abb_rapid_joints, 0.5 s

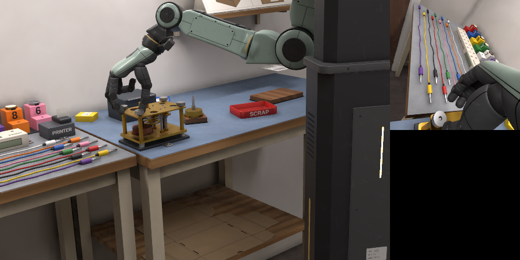R joints -58 7 101 16 -75 -25, 295 484 115, 0 0 -100, 11 99 0, 36, tips 18 27 149, 31 82 150, 8 82 150, -13 49 79. Torso joints 809. Base. Camera -1269 537 510, 95 -14 -29, -15 -99 -4
MoveAbsJ [-58.4,7.0,101.3,15.6,-74.7,-25.1], vmax, fine, tool0;
g_MoveTo 35.8;
Set_thumb [18.1,26.6,148.8];
Set_index [30.8,81.6,150.2];
Set_middle [8.4,81.5,150.1];
Set_ring [-13.5,48.7,79.2];
Set_torso [808.5];
Set_base [0.0,0.0,0.0];

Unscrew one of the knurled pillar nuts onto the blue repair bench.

MoveAbsJ [-62.9,6.5,102.0,12.9,-73.7,-20.7], vmax, fine, tool0;
g_MoveTo 31.6;
Set_thumb [19.9,31.2,148.9];
Set_index [30.8,82.1,150.1];
Set_middle [8.4,81.7,150.2];
Set_ring [-13.4,48.7,78.9];
